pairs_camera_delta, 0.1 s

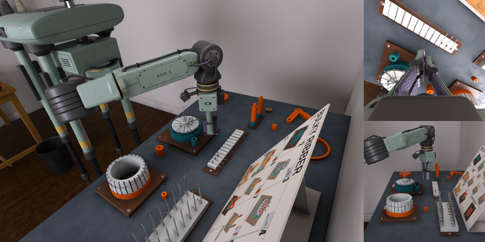R 94 26 704, 12 83 55, -15 56 -81, 1. Base. Camera 516, -11 -82 -55

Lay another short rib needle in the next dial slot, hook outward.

position x=-18 y=-28 z=+31 rotation rx=-2.6 ry=-20.8 rz=-13.4 grip=-1 | base forward=+0 left=+0 turn_left=+0.0
